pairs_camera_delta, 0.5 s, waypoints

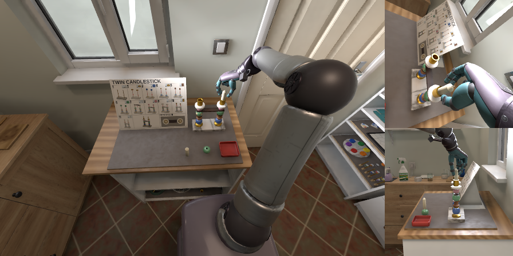R 162 -174 751, 0 62 78, -84 -42 34, 28, tips 15 25 124, 24 69 125, 6 68 125, -10 40 66, -22 39 60. Base. Head -4 52. Camera 753, 0 -62 -78

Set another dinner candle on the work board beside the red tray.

position x=+0 y=+1 z=+2 rotation rx=+0.1 ry=+0.0 rz=+0.0 grip=-28 thumb thumb_x=+1 thumb_y=+14 thumb_z=-2 index index_x=-1 index_y=-10 index_z=-1 middle middle_x=+0 middle_y=-9 middle_z=-1 ring ring_x=+0 ring_y=+0 ring_z=-3 little little_x=+1 little_y=+0 little_z=-3 | base forward=+0 left=+0 turn_left=+0.0
